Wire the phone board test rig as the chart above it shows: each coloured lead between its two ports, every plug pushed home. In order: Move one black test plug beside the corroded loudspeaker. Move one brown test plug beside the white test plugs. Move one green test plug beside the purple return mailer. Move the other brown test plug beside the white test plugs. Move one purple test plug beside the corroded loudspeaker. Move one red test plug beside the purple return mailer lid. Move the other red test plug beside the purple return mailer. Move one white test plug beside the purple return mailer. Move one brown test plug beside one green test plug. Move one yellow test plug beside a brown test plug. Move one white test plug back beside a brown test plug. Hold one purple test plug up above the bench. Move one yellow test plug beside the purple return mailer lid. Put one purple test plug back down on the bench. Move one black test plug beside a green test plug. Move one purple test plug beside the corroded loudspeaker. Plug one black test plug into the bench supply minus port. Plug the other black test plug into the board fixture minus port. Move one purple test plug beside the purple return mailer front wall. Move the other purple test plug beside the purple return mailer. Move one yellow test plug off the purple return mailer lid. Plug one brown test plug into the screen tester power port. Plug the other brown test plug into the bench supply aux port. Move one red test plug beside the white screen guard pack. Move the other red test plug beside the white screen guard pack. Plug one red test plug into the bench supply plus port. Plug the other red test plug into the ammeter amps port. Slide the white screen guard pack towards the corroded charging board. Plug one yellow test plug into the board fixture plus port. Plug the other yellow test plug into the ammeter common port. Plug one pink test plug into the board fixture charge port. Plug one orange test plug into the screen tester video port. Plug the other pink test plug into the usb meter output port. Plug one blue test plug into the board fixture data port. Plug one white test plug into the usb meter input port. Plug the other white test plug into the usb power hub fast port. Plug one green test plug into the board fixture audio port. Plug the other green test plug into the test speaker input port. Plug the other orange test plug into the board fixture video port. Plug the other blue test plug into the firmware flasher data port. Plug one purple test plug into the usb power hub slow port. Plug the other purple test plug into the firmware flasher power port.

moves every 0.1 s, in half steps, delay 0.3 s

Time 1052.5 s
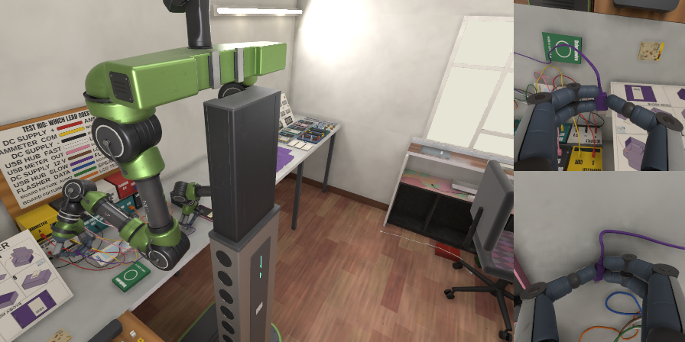C530 R419743517488598484454480413008t500488627i512513629m488512631e500663498 L352687419500600500445500417010t500517628i512491630m488489631e436664403

R502500498515500492500t500491504m500499499
Rt500492504m500498500
hold
hold
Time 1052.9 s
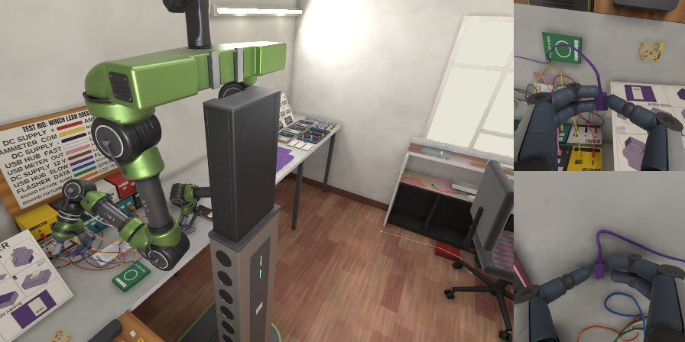C530 R419743516491599490454487412023t500480628i512519630m488521631e499664499 L352687418500600500445500417010t500517628i512491630m488489631e436664403

Rt500495503
hold
R504504501
Rt500499503i500500501m500499500
R504504499504512499500t500501500i500499500m500498499
R504504497509522495500t500504498i500497499m500496498
R505508495509522495500t500502500i500500501m500499500
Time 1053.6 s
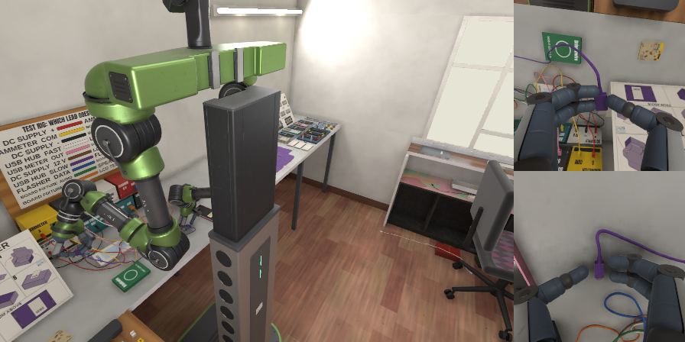C530 R419742516493600493453491412025t500477629i512519630m488520631e498664499 L352687418500600500445500417010t500517628i512491630m488489631e436664403

R502510496i500501500m500501500
R502510496502506498500m500502501
R502514496t500499503i500501500
hold
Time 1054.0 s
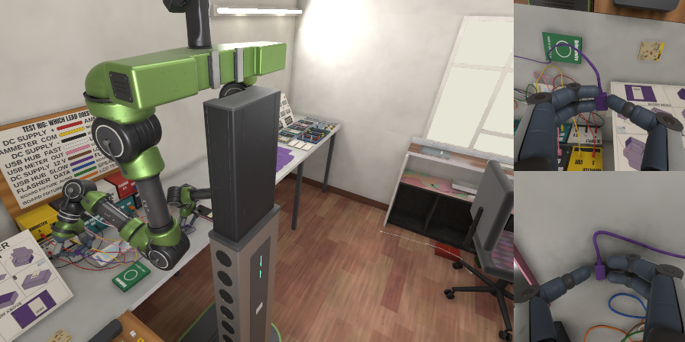C530 R419743516495600498445495417019t500481628i512518630m488517630e496664500 L352687419500600500445500417010t500517628i512491630m488489631e436664403

hold
R502514496t500498504
hold
Rt500497504
Rt500497505
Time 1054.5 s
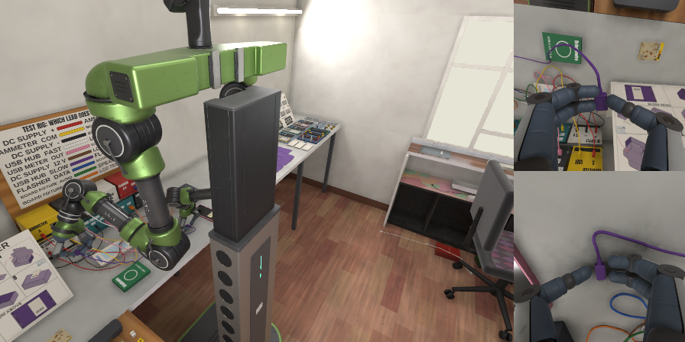C530 R419743517495600499444497417020t500481628i512519630m488519630e495664500 L352687419500600500445500417010t500517628i512491630m488489631e436664404

Rt500502503i500495500m500495500
Rt500502502
Rt500503502i500495500m500495500
Rt500503502i500495500m500495500
Ri500495500m500495500
Rt500502502m500495500
Rt500499502i500499500m500499500
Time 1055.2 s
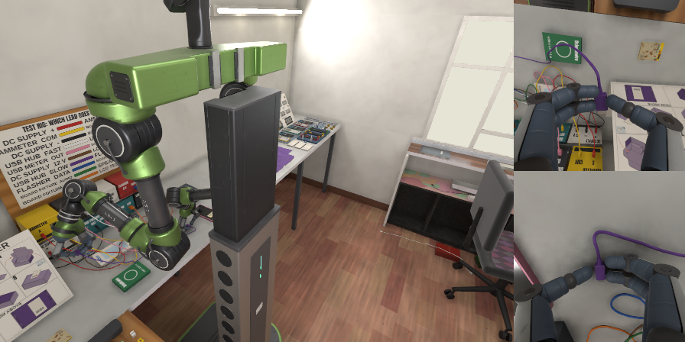C530 R419743517496600499444497417014t500484627i512515630m488515630e495664500 L352687419500600500445500417010t500517628i512491630m488489631e436664403

Rt500502500i500498499m500498498
Rt500505498i500496498m500496497
Ri500495498m500495497
Rt500505499
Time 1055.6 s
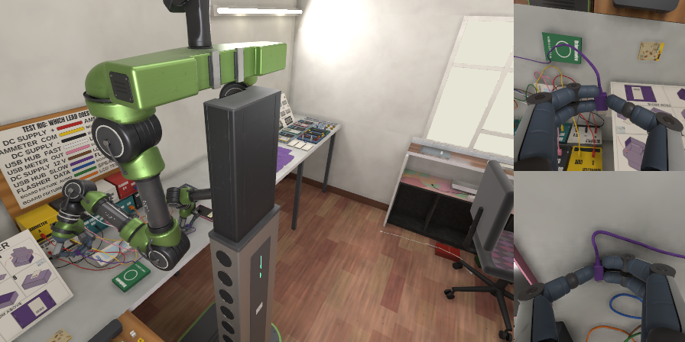C530 R419743516495600499444496417009t500485627i512512630m488512631e495664500 L352687418500600500445500417010t500517628i512491630m488489631e436664403

hold
hold
hold
Rt500502500i500498499m500497499
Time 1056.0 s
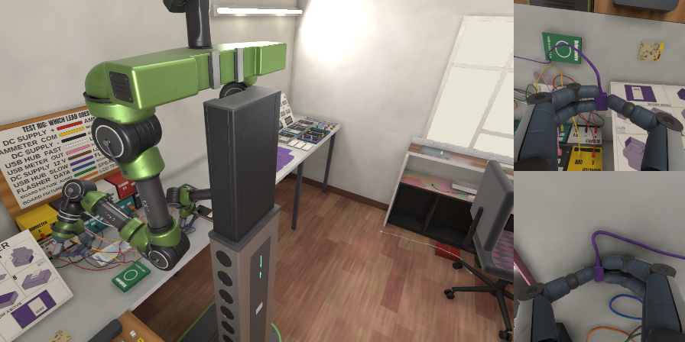C530 R419744516495600499444496417008t500486626i512512629m488511630e495664500 L352687418500600500445500417010t500517628i512491630m488489631e436664403

Rt500501500i500499500m500499500
Rt500499500i500501500m500501500
Rt500497500i500503500m500503500
Rt500496501i500504501m500504501
hold
Rt500496502
Ri500504502m500504502
R504504499t500496503
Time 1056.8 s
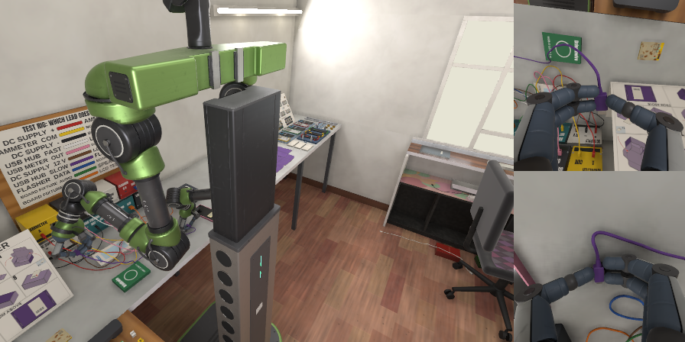C530 R419744516495600498444496417010t500485624i512513628m488512628e495664500 L352687418500600500445500417010t500517628i512491630m488489631e436664403

R504500499t500495503i500505502m500505502
R504498499i500504502
R504496499t500495503i500504502m500504502
Ri500502502
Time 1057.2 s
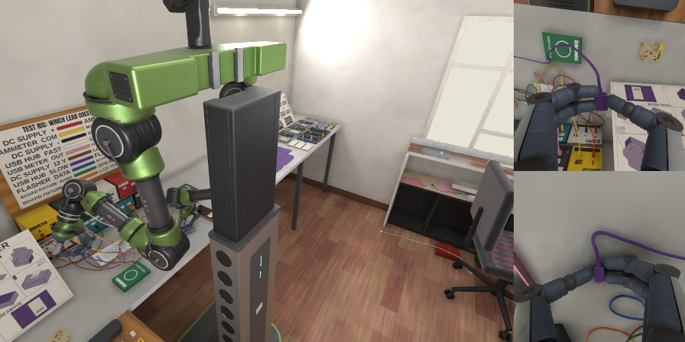C530 R419744516495600498444496417012t500484625i512514628m488514629e495664500 L352687418500600500445500417010t500517628i512491630m488489631e436664403

Ri500500501m500499500
R504500501500502500500i500498499
hold
R506504501500504500500t500499501i500498499m500498499
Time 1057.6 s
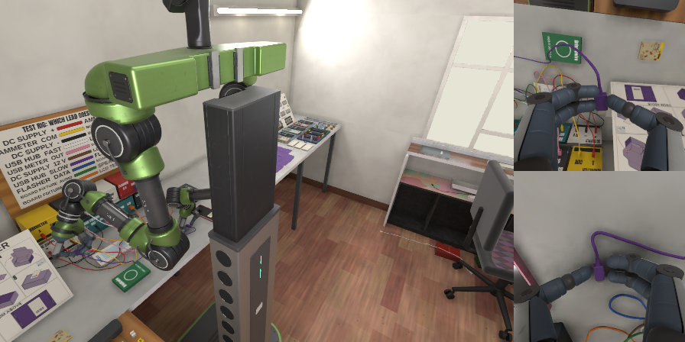C530 R419743516495600498444496417020t500481627i512518630m488518631e495664500 L352687419500600500445500417010t500517628i512491630m488489631e436664403

R504510501
R504512501t500500501
hold
R504510499
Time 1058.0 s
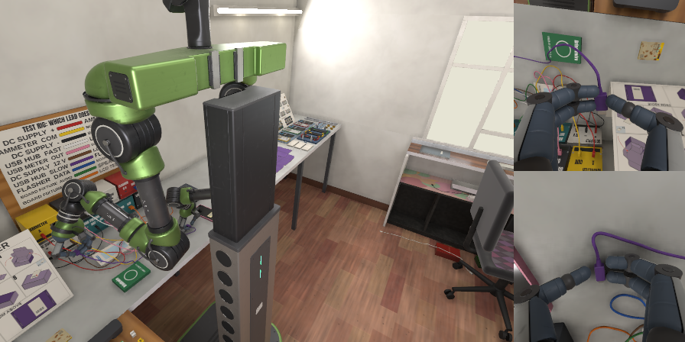C530 R419743516495600498443496418018t500481627i512516629m488516630e495664500 L352687419500600500445500417010t500517628i512491630m488489631e436664404

hold
Rt500499502
hold
Rt500498505i500498502m500498501
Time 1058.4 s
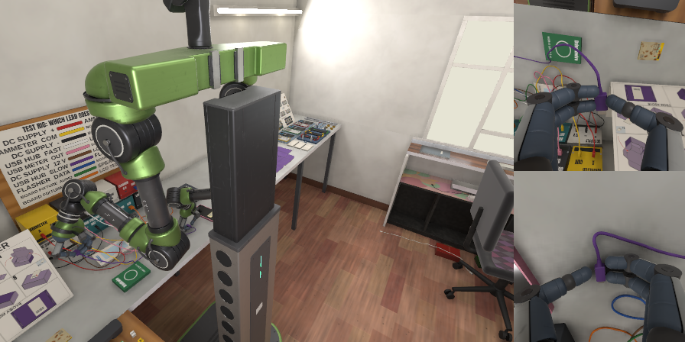C530 R419744516495600499442496418016t500482626i512516629m488515630e495664500 L352687419500600500445500417010t500517628i512491630m488489631e436664403

Rt500500504i500497502m500496501
hold
Rt500501503i500496501m500495501
Rt500502502i500495500m500495500
Rm500495500
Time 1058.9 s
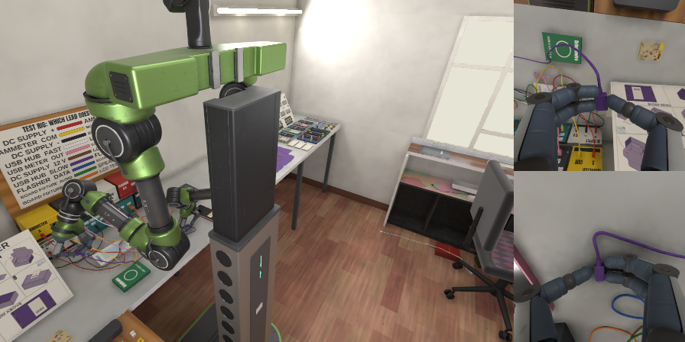C530 R419743517495600499442497418014t500483627i512514630m488513630e495664500 L352687419500600500445500417010t500517628i512491630m488489631e436664403

Rt500498502i500500501m500499499
Rt500500501i500499499m500498498
Rt500503499i500497498m500496497
Rt500506498i500495497m500494497
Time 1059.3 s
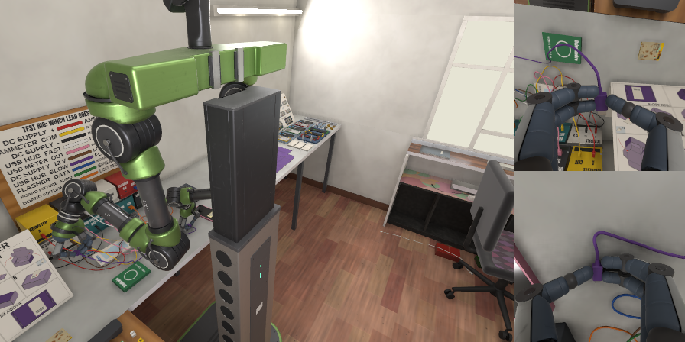C530 R420743517496600499442497418009t500484627i512511630m488510631e495664500 L352687419500600500445500417010t500517628i512491630m488489631e436664403

Ri500495498
Rm500495498
Rt500504500i500496499
hold
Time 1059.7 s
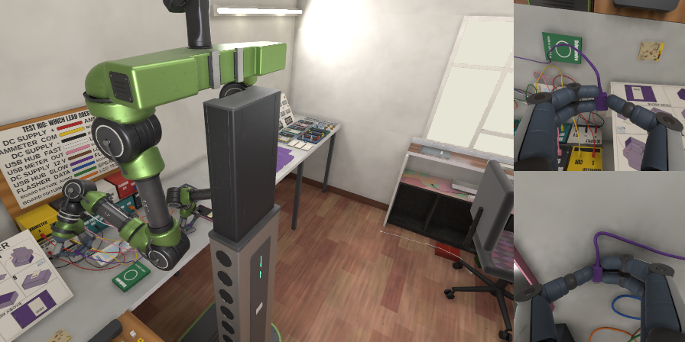C530 R420744516495600499442496418007t500485626i512510629m488509629e495664500 L352687419500600500445500417010t500517628i512491630m488489631e436664403

hold
R502500498
R502492498
R502482498
R500472498
R496458499t500503499i500497499m500496498
R490444501
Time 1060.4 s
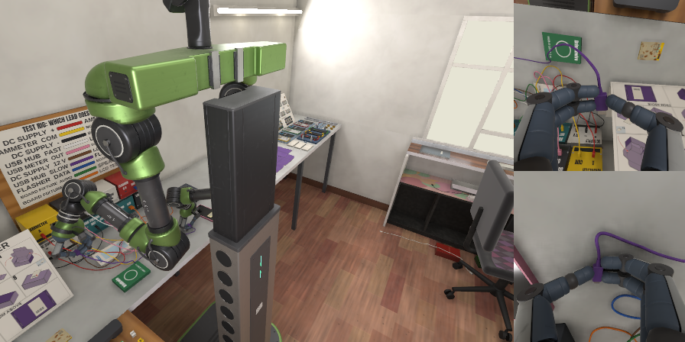C530 R420743516495600498442496418007t500485627i512510630m488509630e495664500 L352687419500600500445500417010t500517628i512491630m488489631e436664403

R473418505500496502500
R454398510498492502500
R419396516498488502500
R388408524498486502500t500504498i500496498
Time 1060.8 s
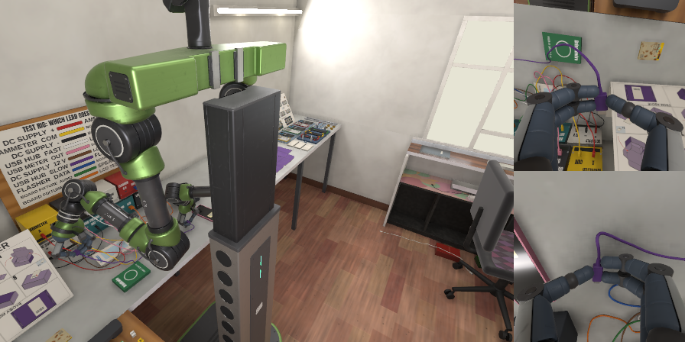C530 R419736516495600498442496418008t500485628i512510630m488509630e496664500 L352687419500600500445500417010t500517628i512491630m488489631e436664404

R363424529498488502500t500505498i500495498m500495498
R351436531500490502500t500503498i500497498m500496498
R347442533500492502500
R345444532500494502500
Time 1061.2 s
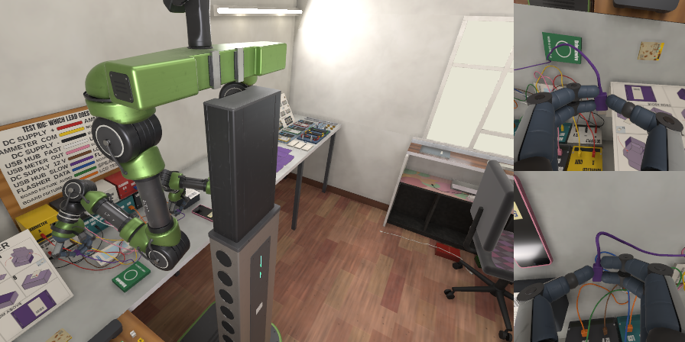C530 R405720519494600497448494415007t500485627i512510630m488509630e488665500 L352687419500600500445500417010t500517628i512491630m488489631e436664403

R344444534500494502500
R346446535500494502500t500504498i500496498
R352454535500494502500t500505498m500495498
R362466537t500506497i500495497m500495497
